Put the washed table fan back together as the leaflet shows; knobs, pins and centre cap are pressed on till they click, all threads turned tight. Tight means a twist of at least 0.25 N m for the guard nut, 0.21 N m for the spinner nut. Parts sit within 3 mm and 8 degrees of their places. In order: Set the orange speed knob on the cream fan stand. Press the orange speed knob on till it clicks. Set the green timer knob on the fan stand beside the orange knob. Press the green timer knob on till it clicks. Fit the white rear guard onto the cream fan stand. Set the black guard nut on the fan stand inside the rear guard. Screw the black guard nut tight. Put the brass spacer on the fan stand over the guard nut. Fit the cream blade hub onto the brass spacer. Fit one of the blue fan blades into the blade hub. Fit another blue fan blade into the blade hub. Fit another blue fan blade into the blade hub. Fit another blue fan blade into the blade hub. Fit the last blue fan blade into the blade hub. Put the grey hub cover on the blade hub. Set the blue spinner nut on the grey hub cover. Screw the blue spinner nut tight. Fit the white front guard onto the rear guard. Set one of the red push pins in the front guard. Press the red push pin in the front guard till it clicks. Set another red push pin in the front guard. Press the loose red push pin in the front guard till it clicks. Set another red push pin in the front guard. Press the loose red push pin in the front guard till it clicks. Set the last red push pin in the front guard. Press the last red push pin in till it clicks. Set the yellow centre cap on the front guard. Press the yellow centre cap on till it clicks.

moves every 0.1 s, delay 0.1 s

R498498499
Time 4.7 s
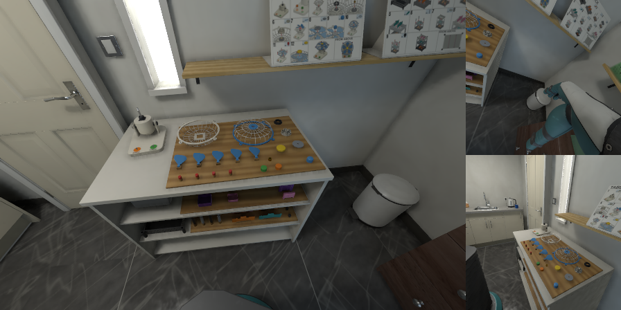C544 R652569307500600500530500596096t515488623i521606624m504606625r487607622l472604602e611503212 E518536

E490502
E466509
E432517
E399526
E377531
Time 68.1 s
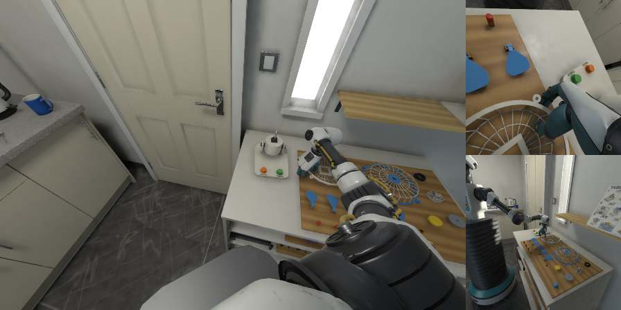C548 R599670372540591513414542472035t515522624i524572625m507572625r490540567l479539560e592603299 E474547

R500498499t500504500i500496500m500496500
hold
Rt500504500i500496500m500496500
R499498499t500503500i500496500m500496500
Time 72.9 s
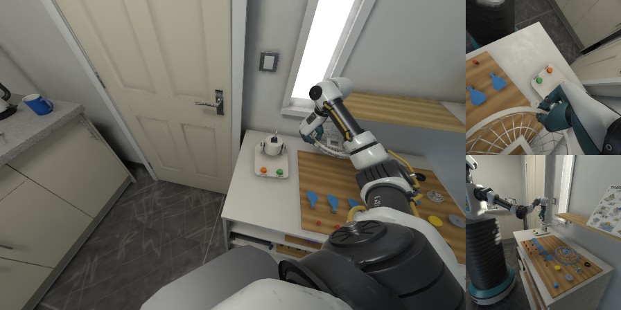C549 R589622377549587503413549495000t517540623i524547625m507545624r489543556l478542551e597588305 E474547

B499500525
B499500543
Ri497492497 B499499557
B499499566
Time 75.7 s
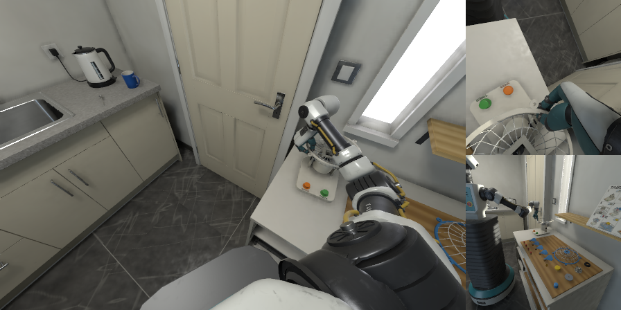C549 R589637377554584498416554509000t516540623i524547625m507545625r489543556l478542551e594596302 E474547

R501511498
R500509499501502502500t500513495
R499506499
R499506499
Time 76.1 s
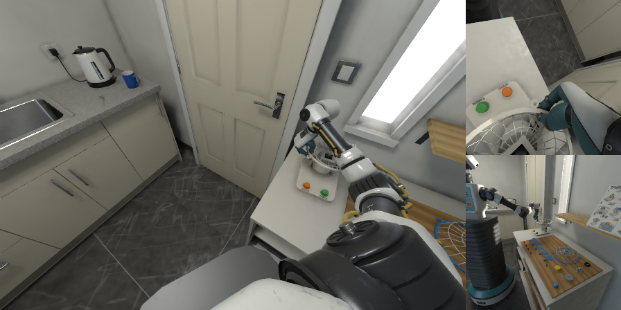C549 R589642377551586497415551512000t516541623i524548625m507545625r489543556l478542551e595597301 E474547

hold
R499500499500500499500
R499498499
hold
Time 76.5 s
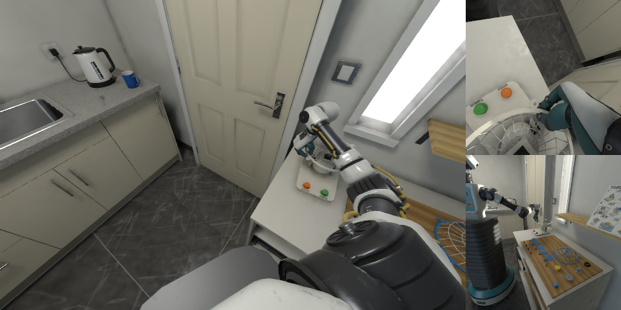C549 R589643377551586497415551512000t516541623i524548625m507545625r489543556l478542551e595597301 E474547

hold
R500498499500500500500t500507497i498496498m499497498
Rt501500500i500501500m500499500
Rt500497500i500503501m500502500
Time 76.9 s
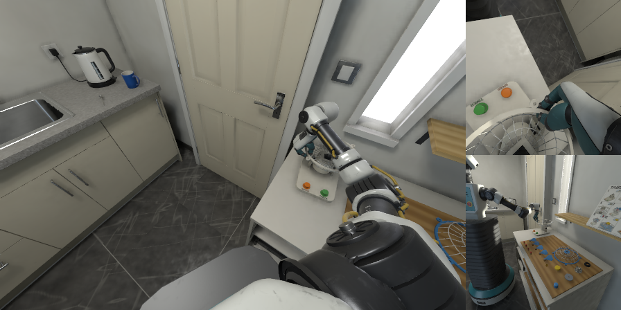C549 R589643377551586497415551512000t517540623i523548625m507546625r489543556l478542551e594597301 E474547

Rt499496500i500504501m500504500
Rt499489501i500513501m501514500r500499502l500499501
Rt498479501i501519500m500523501r500498504l501498505
Ri500517500m500521500r500499503l500499503
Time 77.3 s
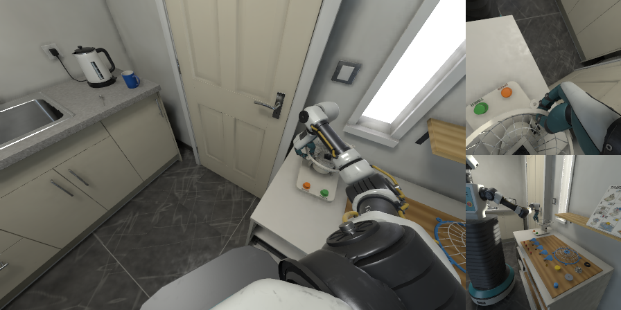C548 R589643377551586497415551512015t516529624i524560626m508559625r490542558l478541553e594597301 E474547

Rt499493500m499511500r500499507l501498503
Rt500502500l501498503
Rm499499500
R496494499t500503500r500500502l500500502
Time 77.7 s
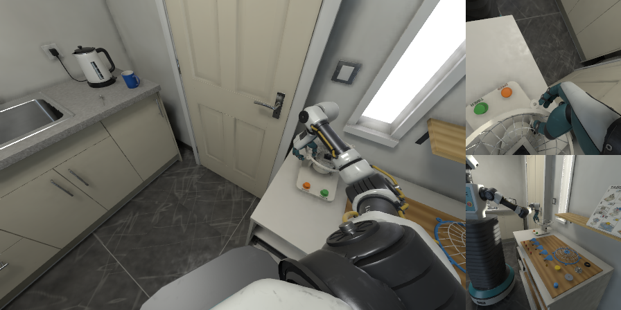C548 R589643377551586497415551512032t515523624i524570626m507570625r490540565l479538557e594597301 E474547

R492486499l500500501
R489477499l500500501
R489471499l501500501
R492468499
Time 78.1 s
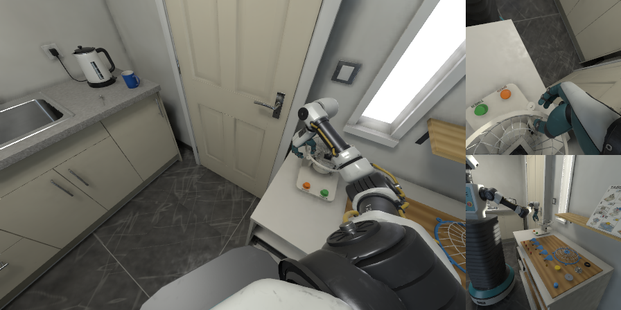C549 R586637377551586497415551512030t515524624i524570626m507569625r490540566l478538559e594596302 E474547

R496469499
R499475499l500501501
R500485499
hold
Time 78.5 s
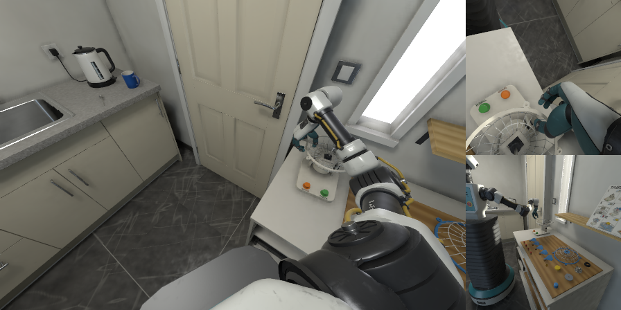C548 R586628377551586497415551512030t515524624i524570626m507569625r490540566l479539560e596592304 E474547

hold
hold
R492499488t500488500i500512499m500512500
R486498478t500486500i500514499m500514500
R482498470
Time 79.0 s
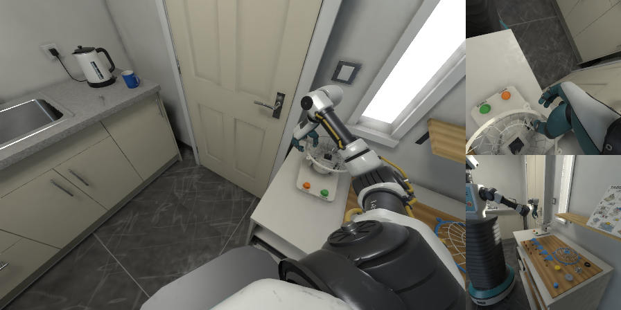C549 R584628375551586497415551512042t515519624i524576625m507575625r490540566l479539560e597592303 E474547

R483498472
R488499480
hold
hold
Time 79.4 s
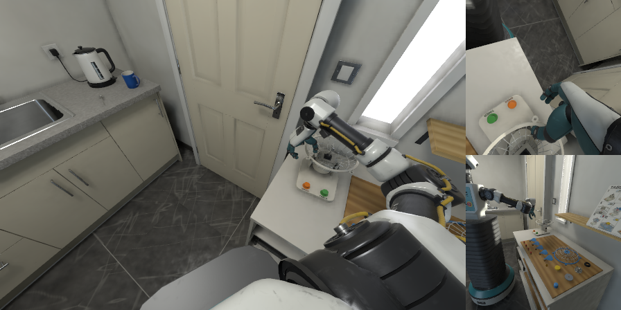C548 R579628367552586497415551512058t515510624i524584625m507583625r490540566l479539560e607582297 E474547

hold
hold
hold
hold
B498499500
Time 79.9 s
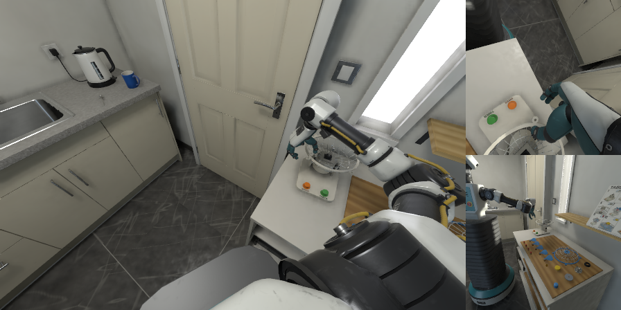C548 R579628367551586497415551512058t515510624i524584625m507583625r490540566l479539560e607582297 E474547

B496497499
B492495498
B489493498
B486492497
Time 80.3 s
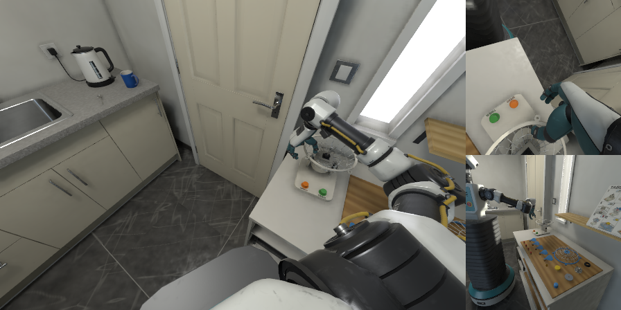C549 R579628367551586496415551512058t515510624i524584625m507583625r490540566l479539560e608582296 E474547

B483490496
B479488496
B477485496
B474484495
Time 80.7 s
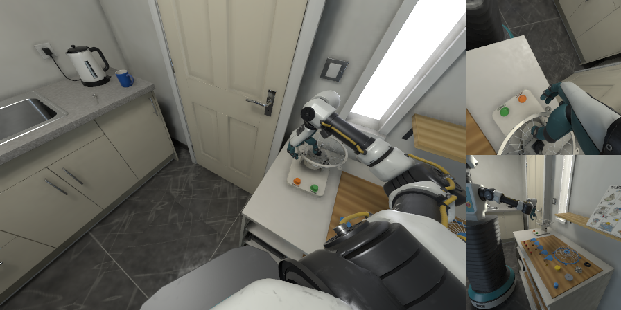C549 R579628367551586497415551512058t515510624i524584625m507583625r490540566l479539560e608582297 E474547

B471482494
B469481493
B467480493
B464479492
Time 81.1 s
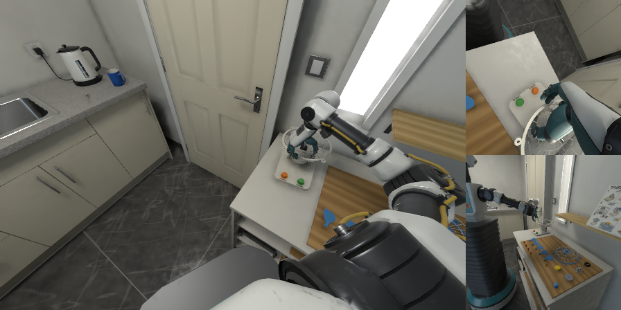C549 R579628367551586497415551512058t515510624i524584625m507583625r490540566l479539560e608582296 E474547

B462477492
B461476492
B459475492
B457474491
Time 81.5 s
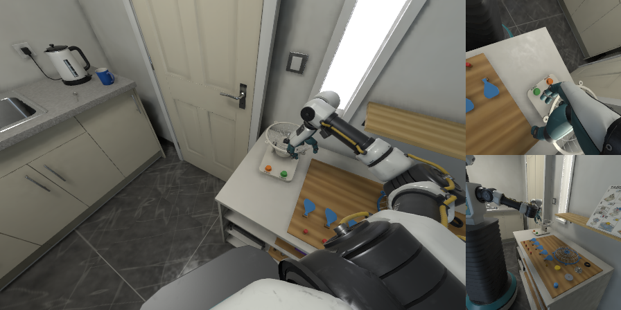C549 R579628367551586497415551512058t515510624i524584625m507583625r490540566l479539560e608582296 E474547

B457474491
B456473491
B455473491
B454472490
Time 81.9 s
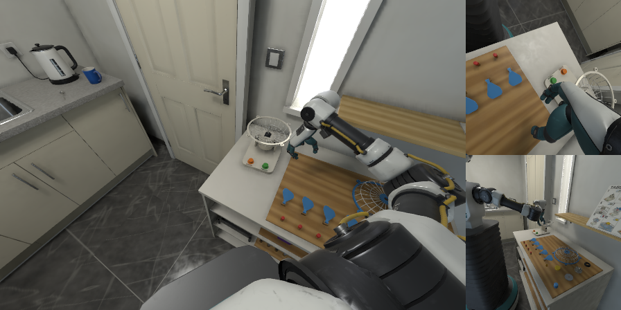C548 R579628367551586497415551512058t515510624i524584625m507583625r490540566l479539560e605582298 E474547

B454472490
B454472491
B455473491
B455473491
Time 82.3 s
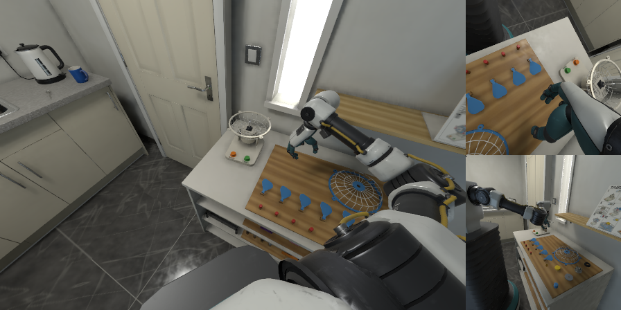C549 R579628367551586497415551512058t515510624i524584625m507583625r490540566l479539560e607582297 E474547

B456474491
B457474491
B459475491
B460475492
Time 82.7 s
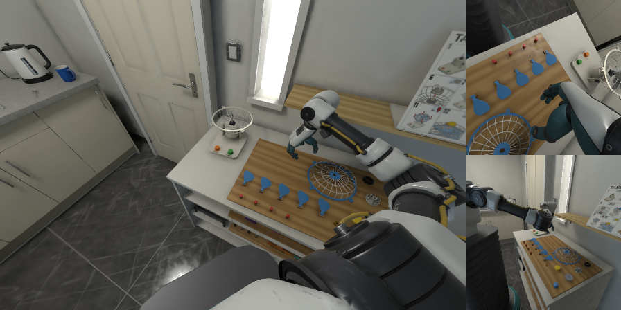C548 R579628367551586497415551512058t515510624i524584625m507583625r490540566l479539560e607582297 E474547

B462477492
B463478492
B466479493
B468480494
